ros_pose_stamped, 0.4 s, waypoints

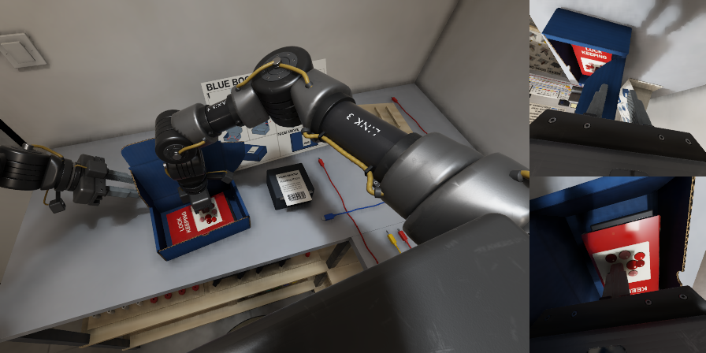R 507 4 53, 0 0 -100, -100 -3 0, 0. L 567 151 162, 2 -70 -71, 100 3 1, 36. Base. Camera 117 -26 669, 56 -23 -80, -37 -93 0
right_pose: {position: {x: 0.5072, y: 0.0044, z: 0.0532}, orientation: {x: 0.718, y: -0.696, z: 0.002, w: 0.000}}
right_gripper: {position: 0.0000}
left_pose: {position: {x: 0.5668, y: 0.1511, z: 0.1625}, orientation: {x: 0.647, y: 0.662, z: -0.261, w: 0.273}}
left_gripper: {position: 0.0358}
base: {forward: 0.0000, left: 0.0000, turn_left: 0.000}

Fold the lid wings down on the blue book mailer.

right_pose: {position: {x: 0.5066, y: 0.0021, z: 0.0453}, orientation: {x: 0.718, y: -0.696, z: -0.001, w: -0.001}}
left_pose: {position: {x: 0.5719, y: 0.1103, z: 0.1765}, orientation: {x: 0.646, y: 0.661, z: -0.267, w: 0.275}}
left_gripper: {position: 0.0197}
base: {forward: 0.0002, left: 0.0000, turn_left: 0.000}
